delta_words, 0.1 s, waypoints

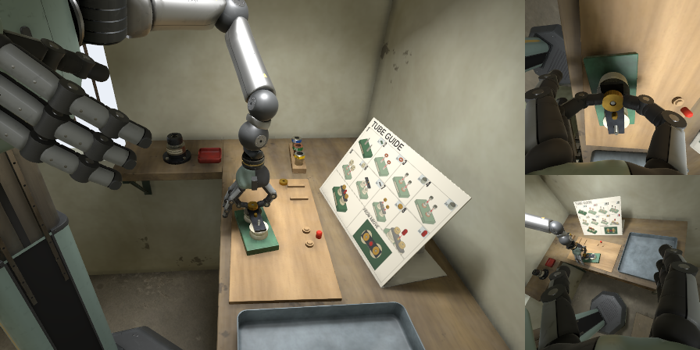R -143 124 290, 66 61 45, 44 17 -88, 126, tips 0 -75 145, 23 74 147, 0 74 147, -23 74 147. L -13 621 751, 0 100 0, 99 0 10, 21, tips 0 21 128, 23 -78 145, 0 -18 129, -23 -78 145. Base. Camera 695, 1 56 83, 100 -3 0

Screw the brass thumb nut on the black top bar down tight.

R near 1 tipaway 0 L left 1 near 3 cw 12 close 14t500482489i500500500m500529481r500500500 B500500500
